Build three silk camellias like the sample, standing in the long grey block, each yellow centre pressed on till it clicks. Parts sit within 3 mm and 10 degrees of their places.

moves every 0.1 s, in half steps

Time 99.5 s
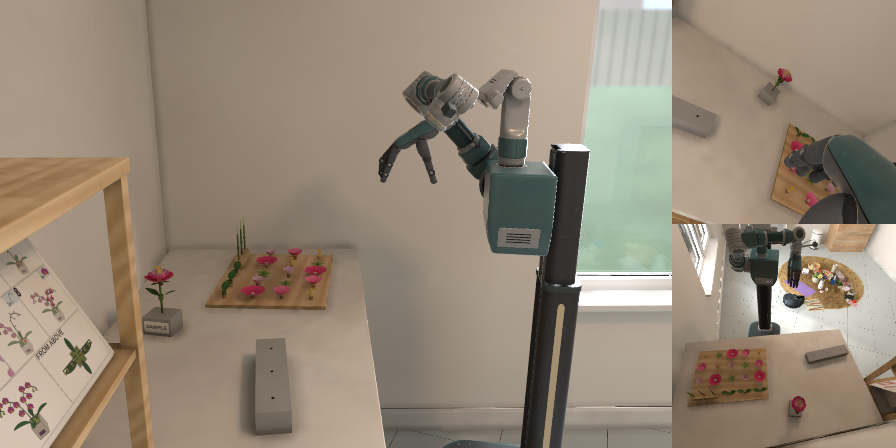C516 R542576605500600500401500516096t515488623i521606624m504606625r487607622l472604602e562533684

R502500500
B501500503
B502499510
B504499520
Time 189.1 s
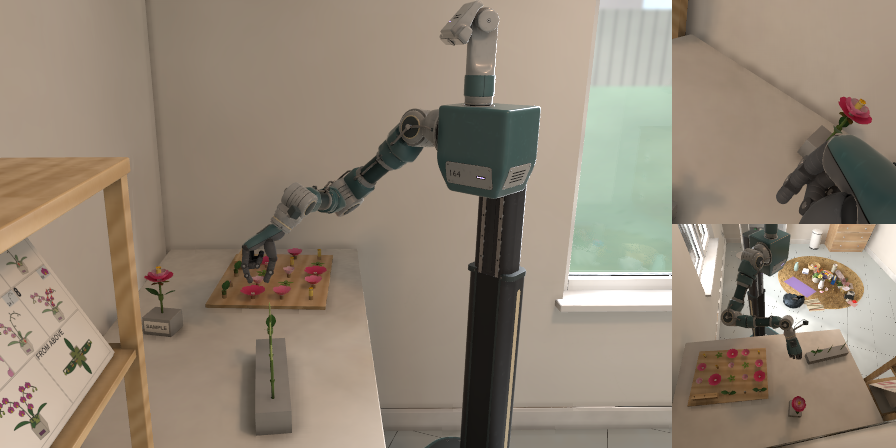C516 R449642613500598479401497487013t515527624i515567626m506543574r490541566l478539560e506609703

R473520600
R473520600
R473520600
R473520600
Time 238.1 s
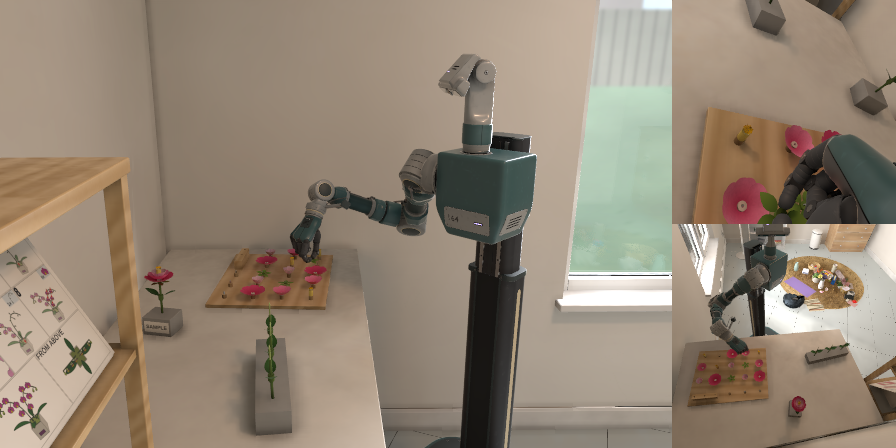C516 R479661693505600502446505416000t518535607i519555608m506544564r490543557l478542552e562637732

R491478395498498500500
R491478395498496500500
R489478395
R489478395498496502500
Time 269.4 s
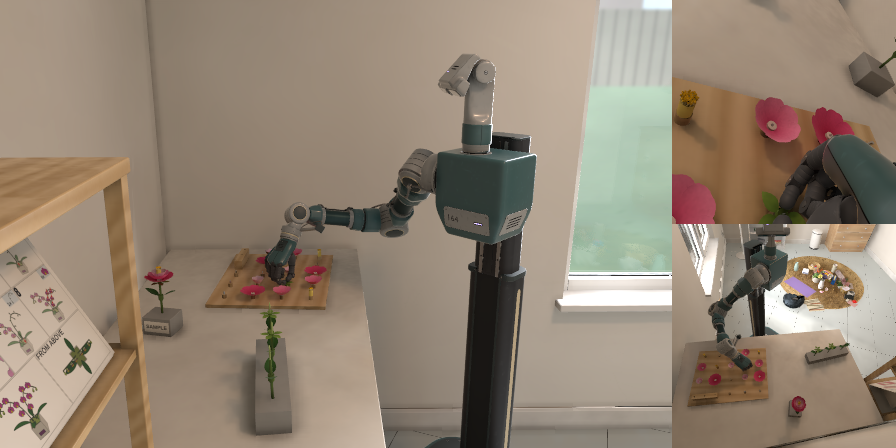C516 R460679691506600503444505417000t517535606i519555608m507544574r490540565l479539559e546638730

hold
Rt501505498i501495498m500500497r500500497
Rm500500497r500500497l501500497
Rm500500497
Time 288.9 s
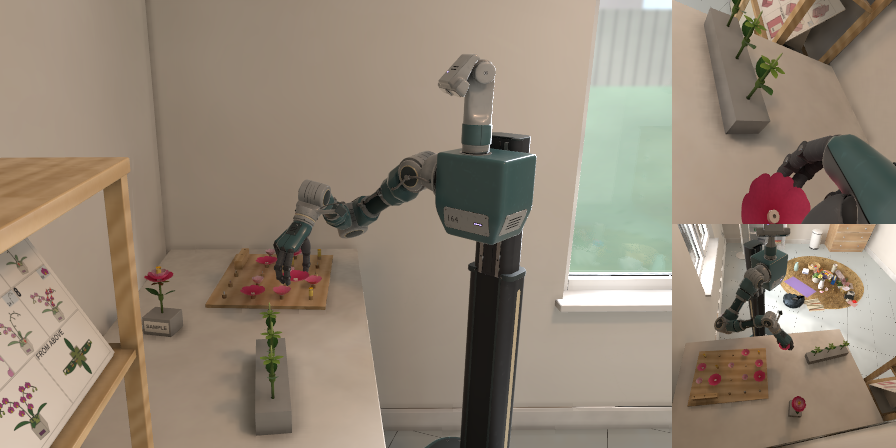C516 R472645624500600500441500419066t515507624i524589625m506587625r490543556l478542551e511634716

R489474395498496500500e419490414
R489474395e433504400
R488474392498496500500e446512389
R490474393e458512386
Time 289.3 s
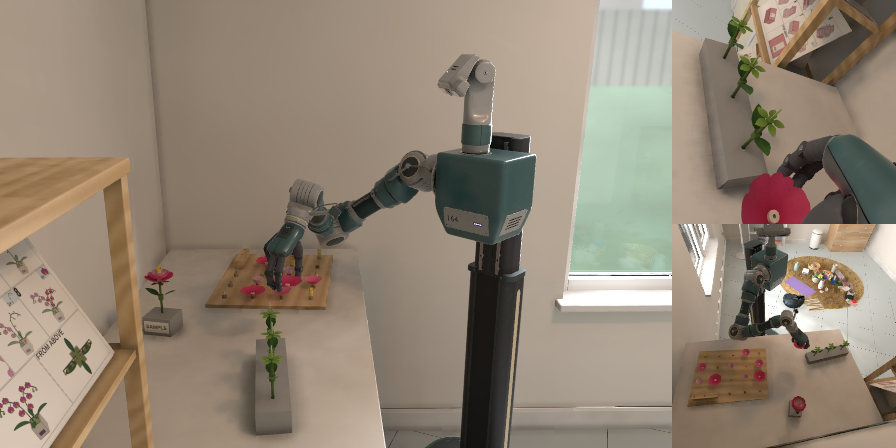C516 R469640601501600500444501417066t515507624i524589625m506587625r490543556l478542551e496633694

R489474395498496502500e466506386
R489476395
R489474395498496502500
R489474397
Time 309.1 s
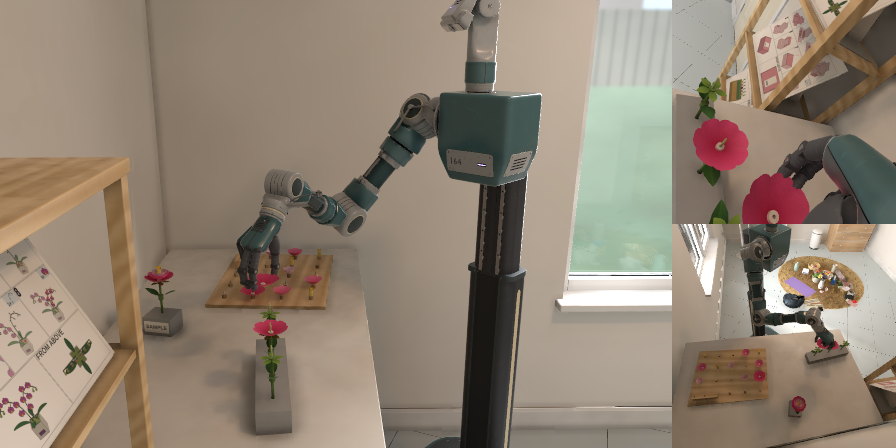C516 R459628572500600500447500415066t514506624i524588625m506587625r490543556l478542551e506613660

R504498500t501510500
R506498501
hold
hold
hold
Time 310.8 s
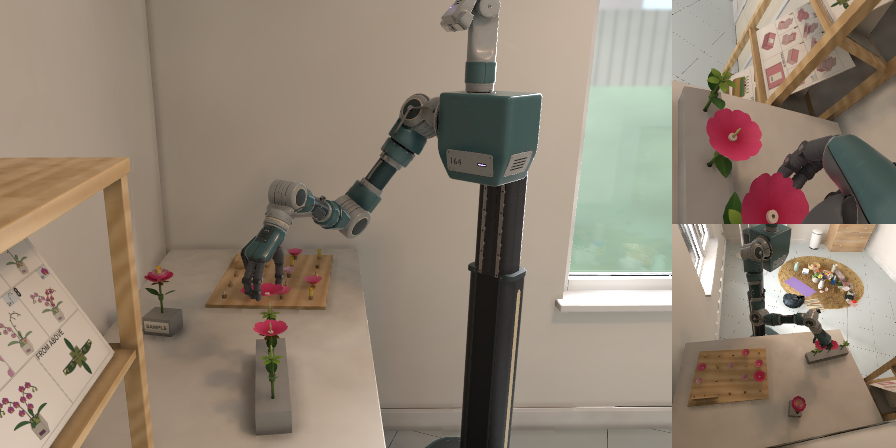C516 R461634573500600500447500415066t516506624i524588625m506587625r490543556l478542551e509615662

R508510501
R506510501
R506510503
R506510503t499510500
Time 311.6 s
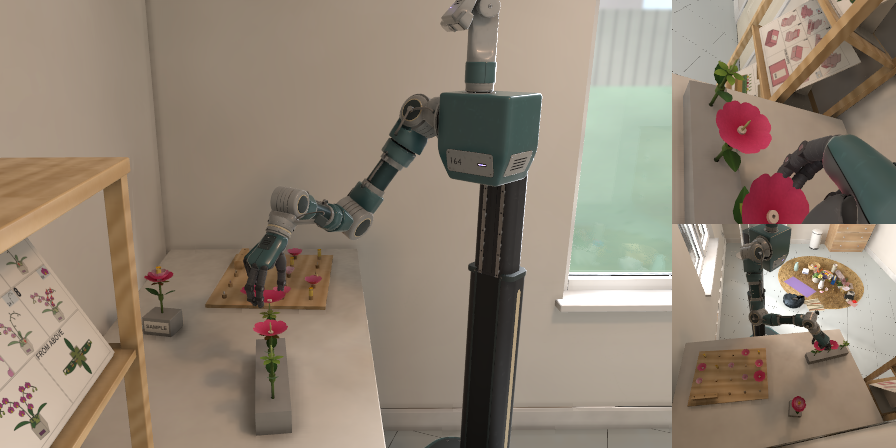C516 R462638574500600500447500415066t515506624i524588625m506587625r490543556l478542551e511617663

R502506500
R502506500
R504506500
R504508500
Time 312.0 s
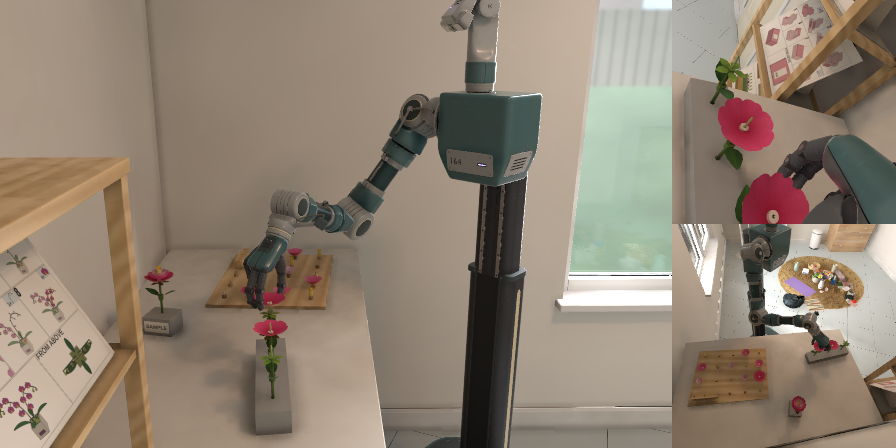C516 R462640574500600500447500415066t515506624i524588625m506587625r490543556l478542551e512617663

R502510500
R502510498
R502510498
R504510500
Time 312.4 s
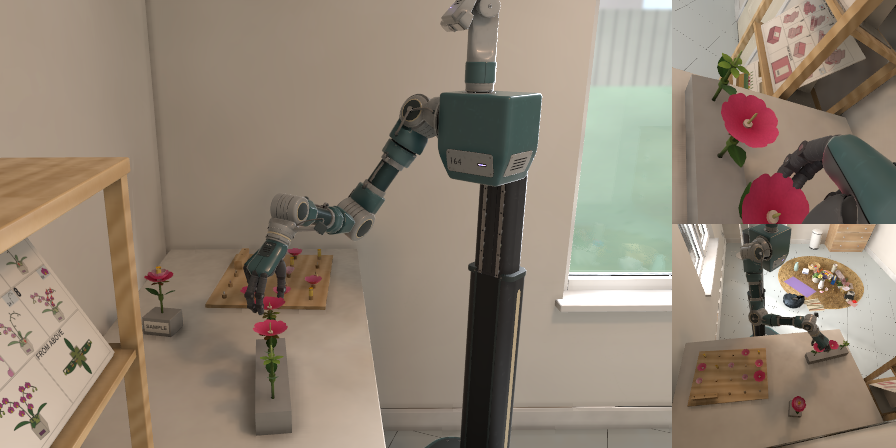C516 R462643573500600500447500415066t515506624i524588625m506587625r490543556l478542551e512618664

R504510500
R502510500
R502508500
hold
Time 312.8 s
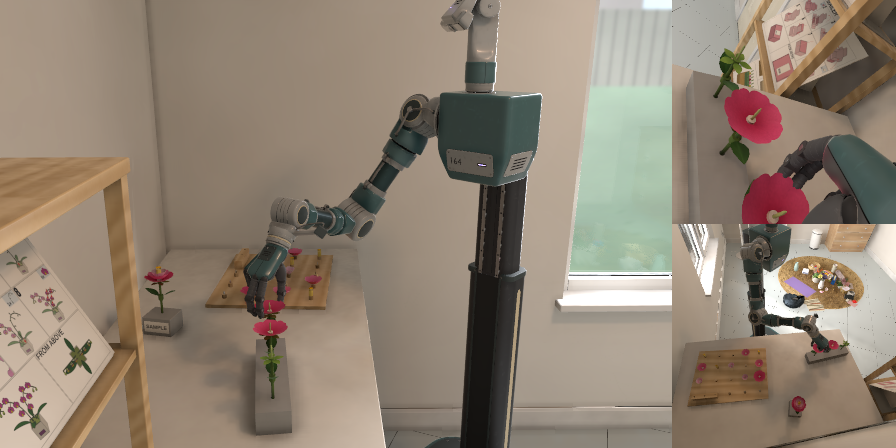C516 R462645573500600500447500415066t515506624i524588625m506587625r490543556l478542551e513618664

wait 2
Rt501505500i500497500m500498500
Rt499500500i500499500m500499500
Rt500499500i500501500m500501500
Rt500499500i500502500m500502500
Rt500499500i500503500m500503500
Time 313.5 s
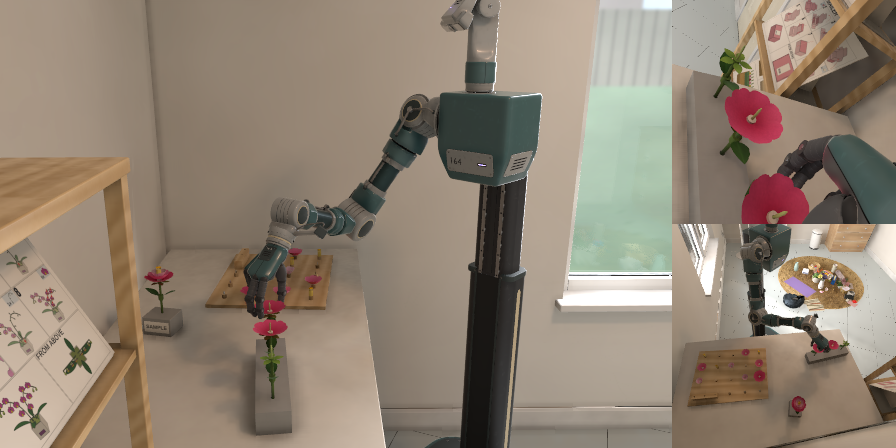C516 R462645573500600500447500415069t514504624i524590625m506588625r490543556l478542551e513618664

Rt500498500i500503500m500503500
Rt500494500i500505500m500506500r500498504l501498502
Rl500499503
Rr500498507l501498505
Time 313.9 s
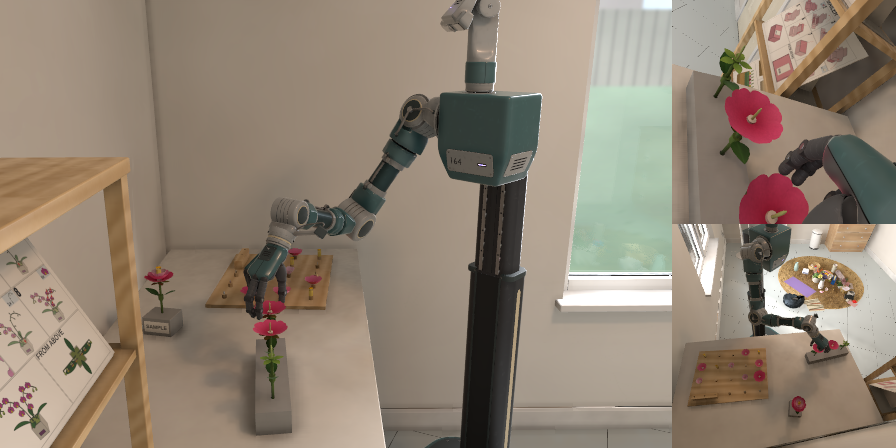C516 R462645573500600500447500415079t514500624i524595625m506594625r490541559l478541553e513618664

Rl500499503
R504488500
R504468500r500500502l500500502
R498456518r500500502
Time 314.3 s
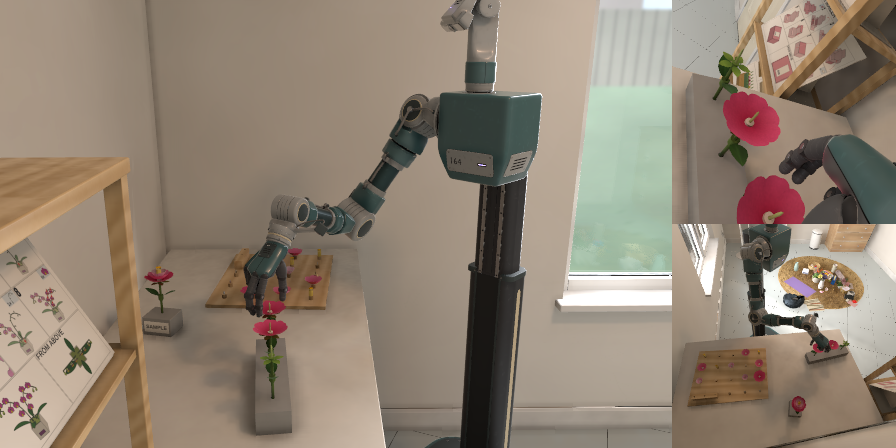C516 R462642574500600500447500415082t514498624i524595625m506595625r490541563l478540556e512618664

R492458547i500499500m501500500r500500502
R485472577500502500500r500500502l500500502e495496554
R479490595e506498571
R479506602500504498500
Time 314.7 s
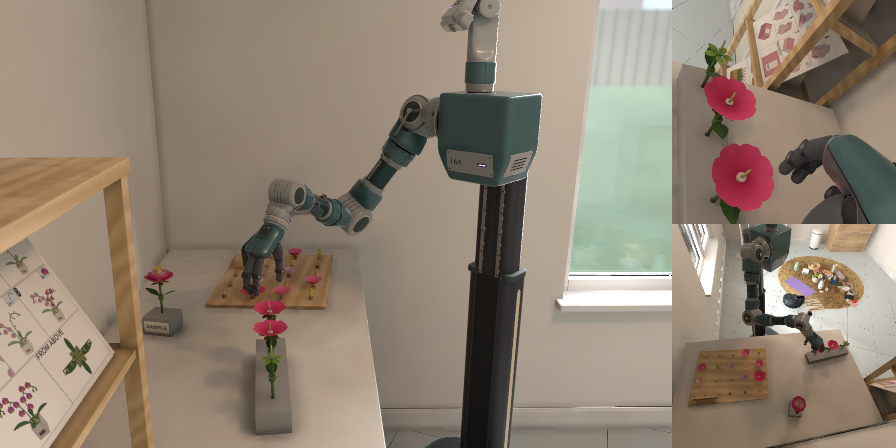C516 R458636588499600500446499416081t514498624i524595625m507595625r490541566l478540559e511617675

R479516602l501500501
R479524601502504500500
R479526599500506500500l501499501
R479530599500506500500
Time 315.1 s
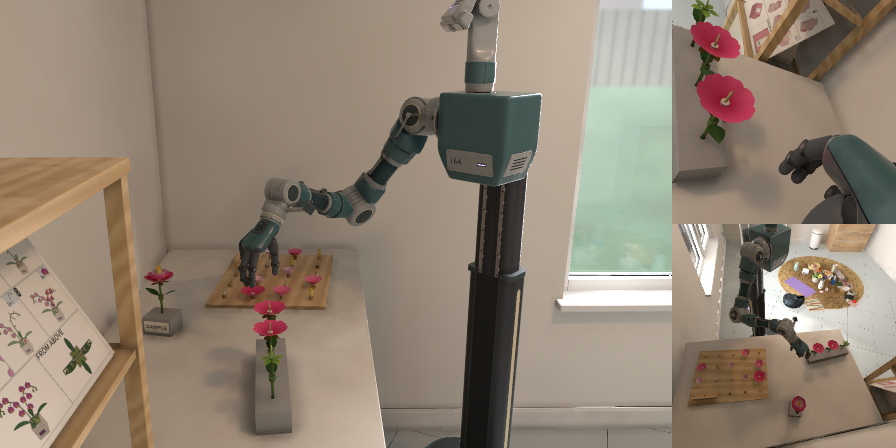C516 R453641611500600499443500418081t514498624i524595625m507595625r490541566l479539560e516615693

R479532599500506500500
R479534599502506500500
R477534598502506500500e530488551
R477534598500506500500
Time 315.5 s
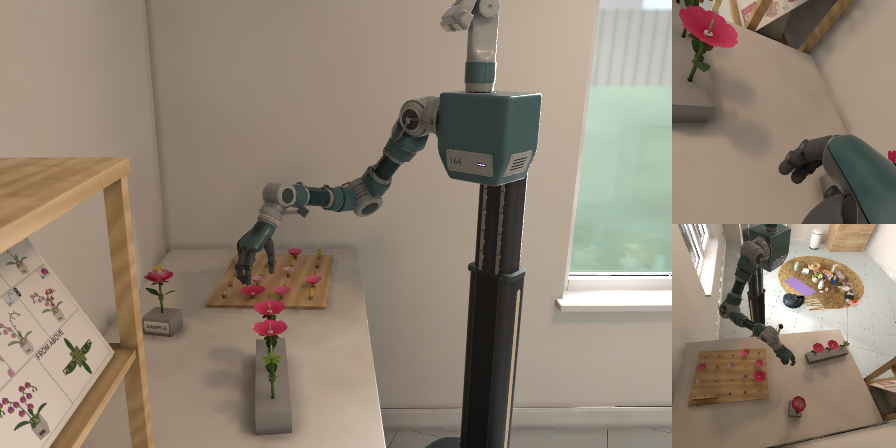C516 R447648633500600500439500421081t514498624i524594625m507595625r490541566l479539560e522612706

R479536599500506500500
R479534599
R479534599502504500500
R477534594500506500500
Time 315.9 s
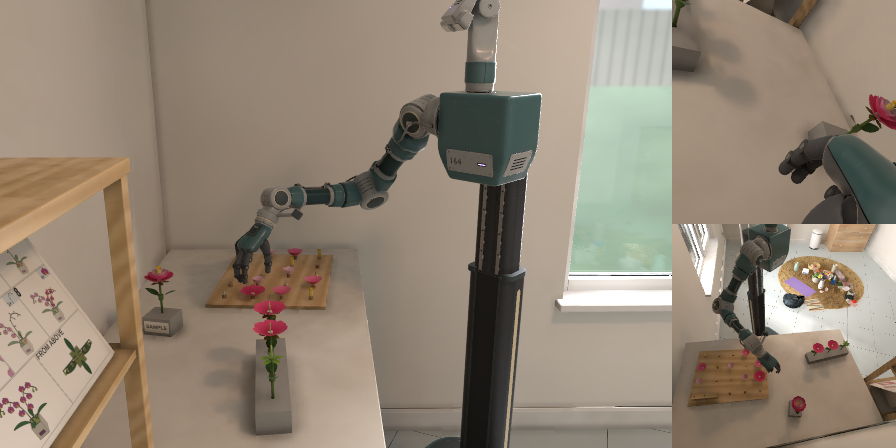C516 R442656655500600500437500423081t514498624i524594625m507595625r490541566l479539560e527608715

R480538589
R486538569
R492538539502502500500
R499530516
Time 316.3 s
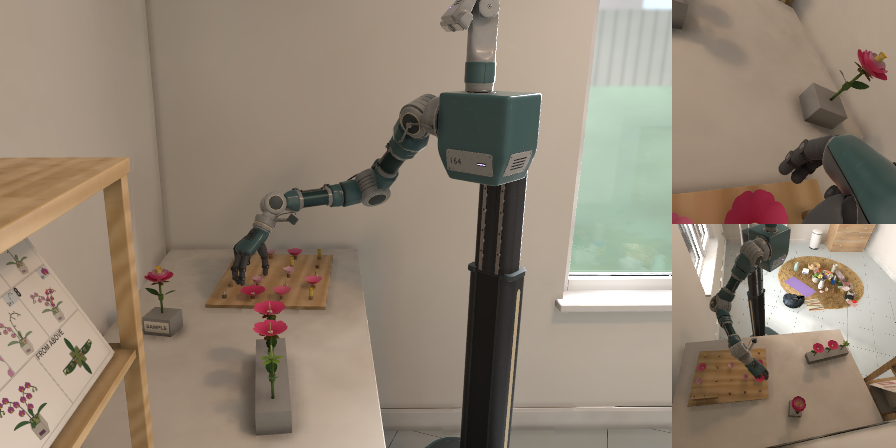C516 R439665670501600499435500424081t514498624i524594625m507595625r490541566l479539560e529607717

R502514502
hold
hold
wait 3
R500498500
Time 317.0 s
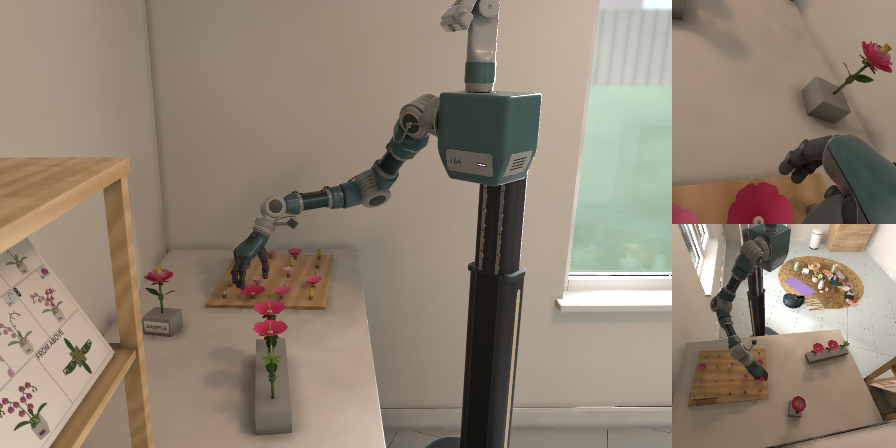C516 R439667670501600500435500424081t514498624i524594625m507595625r490541566l479539560e529608716

hold
hold
hold
R504516496500500502500
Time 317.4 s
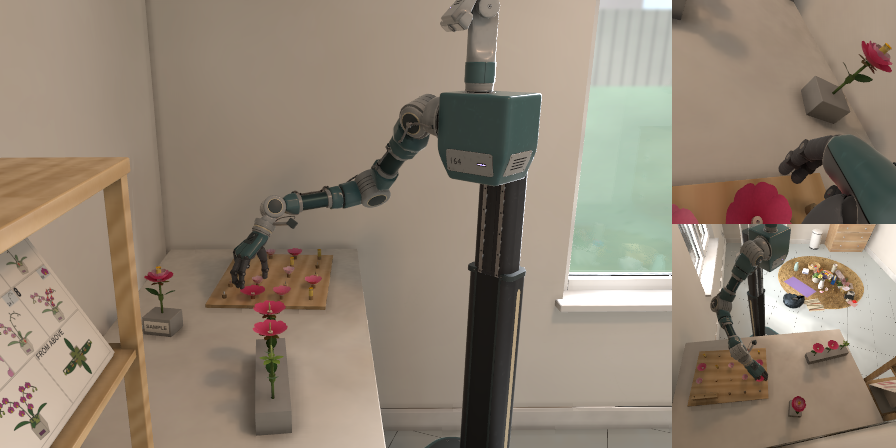C516 R438667670500600500435500424081t514498624i524594625m507595625r490541566l479539560e528608716

R504532496
R504534496500500502500
R504526498
R504514498
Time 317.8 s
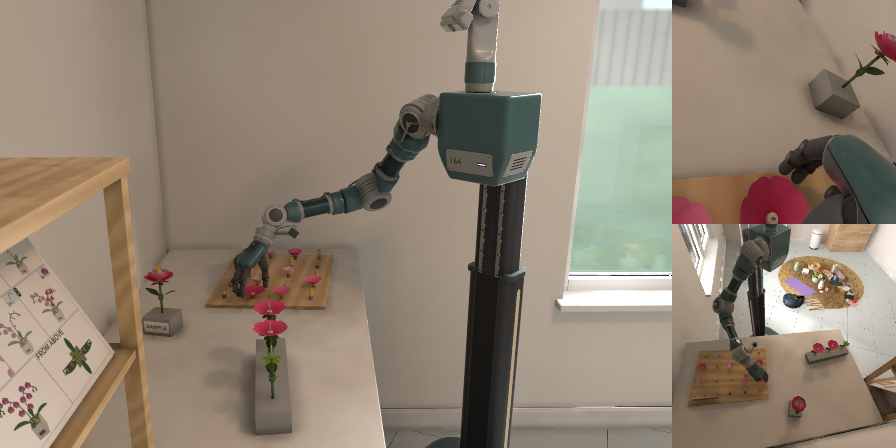C516 R439674670500600500435500424081t514498624i524594625m507595625r490541566l479539560e529610714

hold
R502498500
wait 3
Rt501506500i500493500m500494500
Rm500489500
Rt500506500i500493500m500495500
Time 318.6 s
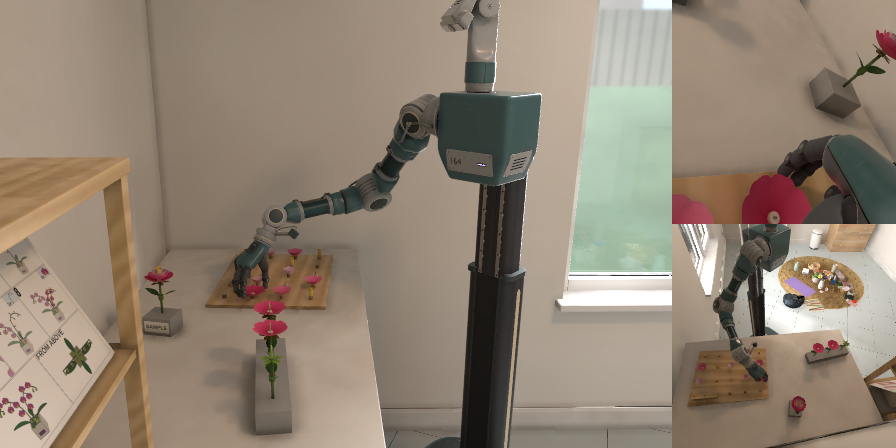C516 R439674670500600500435500424072t515502624i524589625m507590625r490541566l479539560e529610714

Rt500506500i500495500m500495500
Ri500497501m500499500l500500499
Rt500509501i499496501m500496500r500500497l500500498
Rt501510501i499495501l501500497
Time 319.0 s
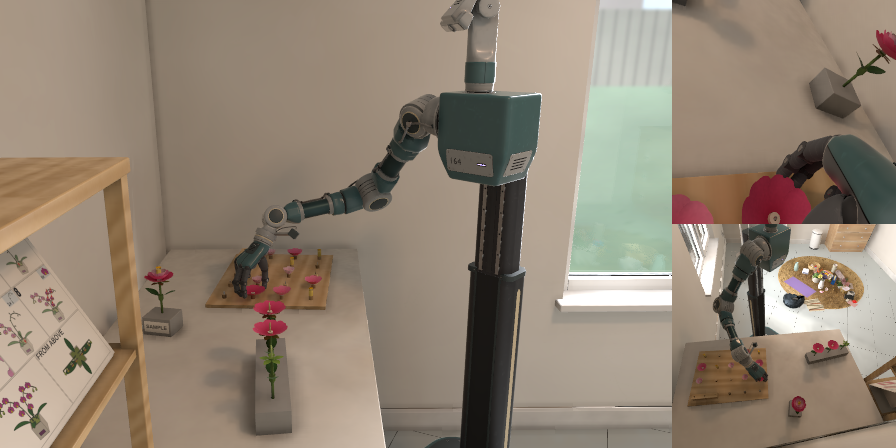C516 R439674670500600500435500424068t515504624i524587626m507588625r490540566l479539559e529610714

Ri499494500m500495500r500500497
Rt501509500r500500497l501501497
Rr500500497
Rr500500497l500500498
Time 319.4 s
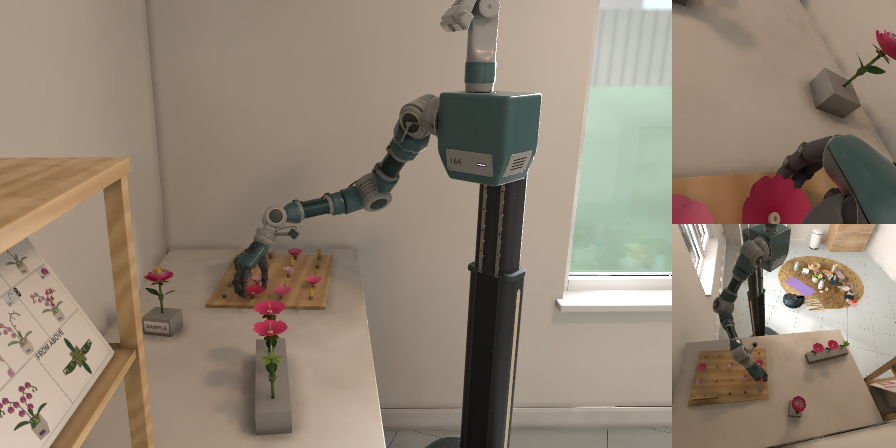C516 R439674670500600500435500424067t515505625i524586626m507587626r490540562l479540556e529610714

R502492498t500510500r500500497l500500498
R502482498
R504468498r500501497l500501498
R504456498
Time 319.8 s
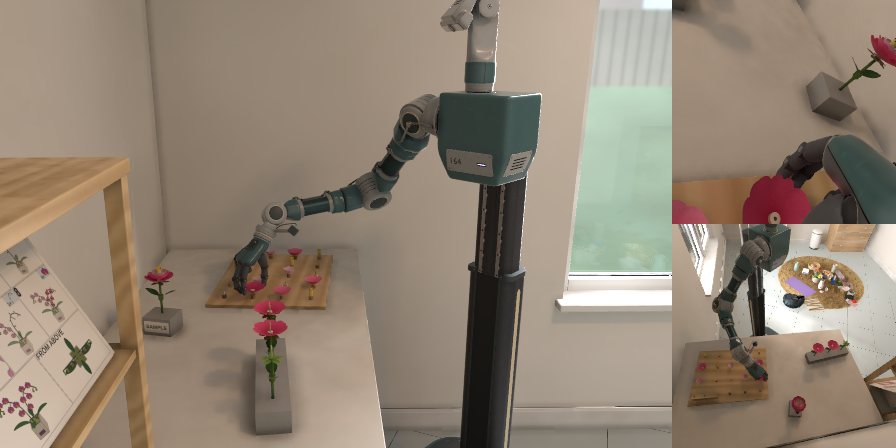C516 R439671670499600500435499424067t515505624i524586626m507587626r490540559l479540553e529609715

R508446479
R513440449r499501499l500501499
R517446423500498500500e487506485
R521458405
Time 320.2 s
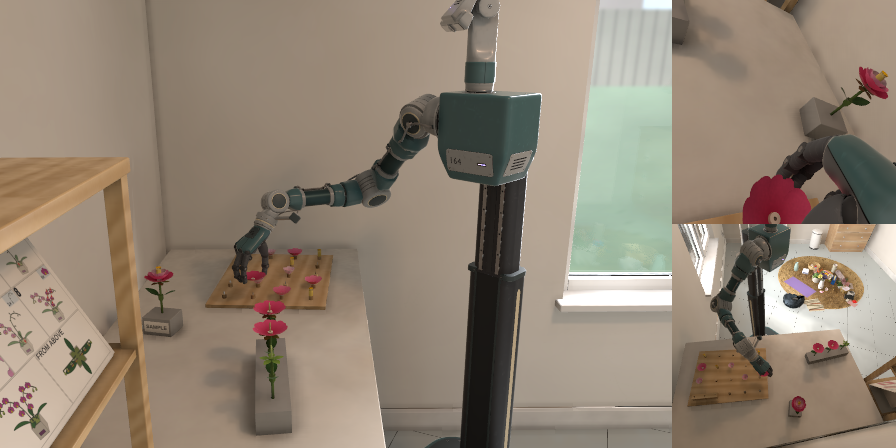C516 R440659660499600500435499424067t515505624i524586626m507587626r490542557l478541552e528608716

R521466398500496498500r500501499l500501499
R521466398
R521466399500498500500
R521466399500496500500
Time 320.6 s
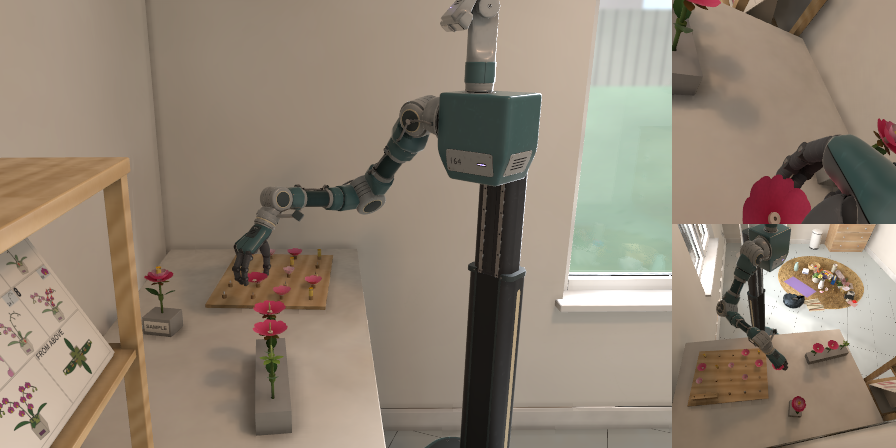C516 R444652638500600500436500423067t515505624i524586626m507587626r490542556l478542551e523611707

R521466399
R523466400498496500500e474518437
R523466400
R521468399500496502500
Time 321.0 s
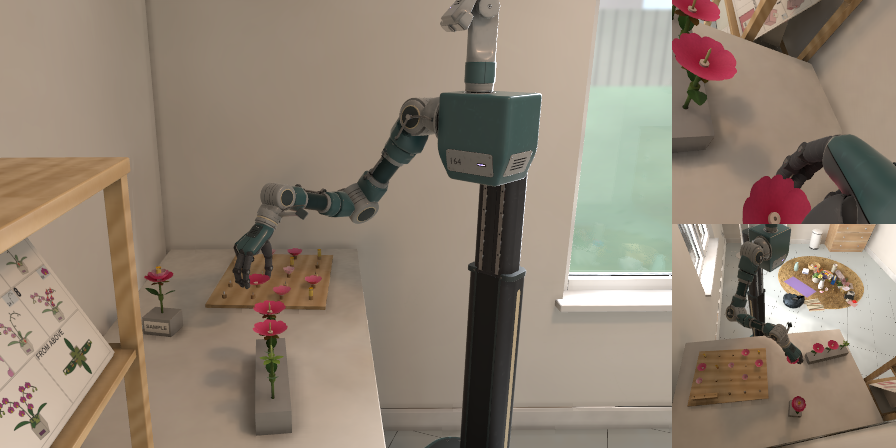C516 R449645615500600500439500421067t515505624i524586626m507587626r490542556l478542551e517615694

R521466399
R521466401500496500500
R521466399
R521468399498496500500
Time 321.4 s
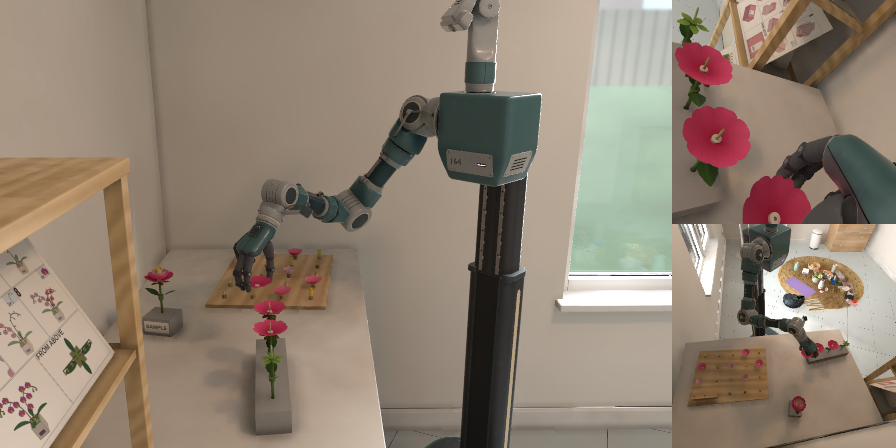C516 R453638593500600500441500419067t515505624i524586626m507587626r490542556l478542551e510616677

R521466399498496500500
R521466399500496500500
R521466399
R521466399500496500500
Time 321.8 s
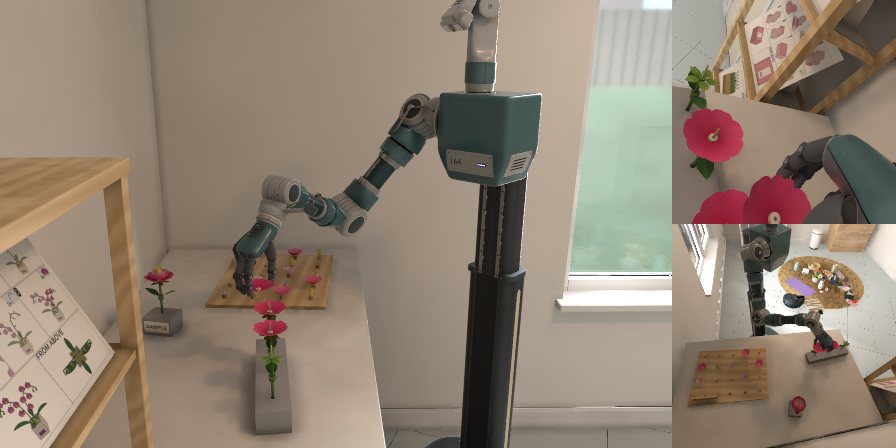C516 R457631571500600500443500418067t515505624i524586626m507587626r490542556l478542551e507613658

R521466399
R521466399498498502500
R521466399498498502500
R523466400500496500500e483450424
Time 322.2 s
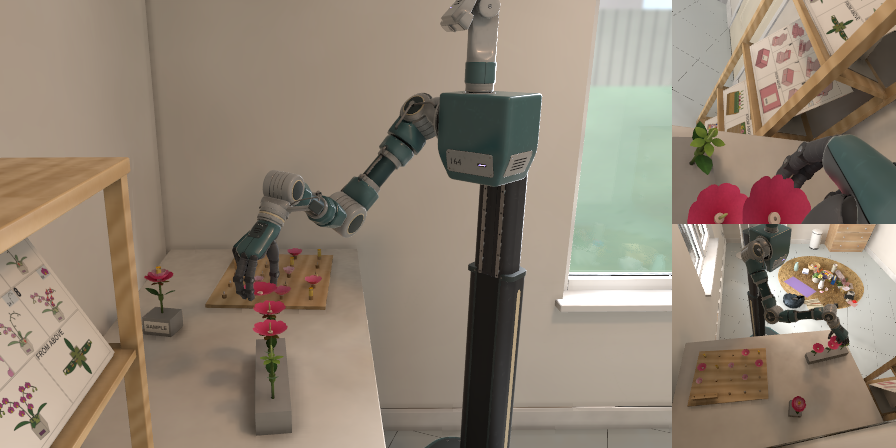C516 R461623548500600500445500416067t515505624i524586626m507587626r490542556l478542551e505607639

R523466400500496500500e472434433
R519468401e484434428
R518488409
R517524423498498500500
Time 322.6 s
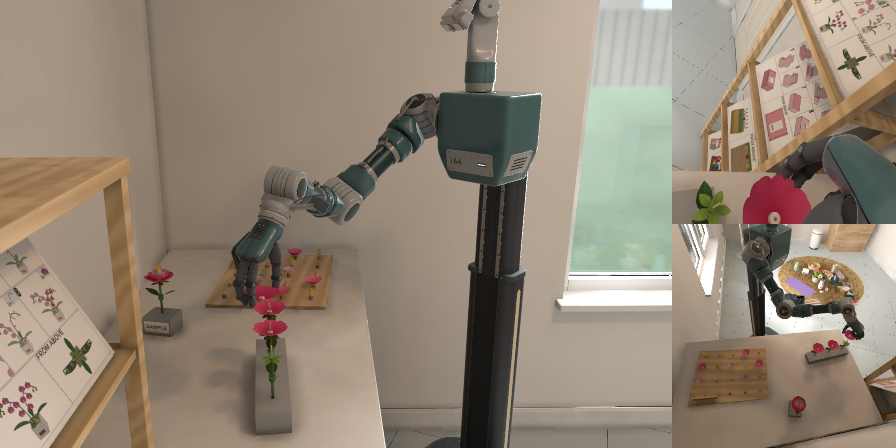C516 R465618527500600501447501415067t515505624i524586626m507587626r490542556l478542551e503594623

R513546449
R506548478
R502536498
R504518504
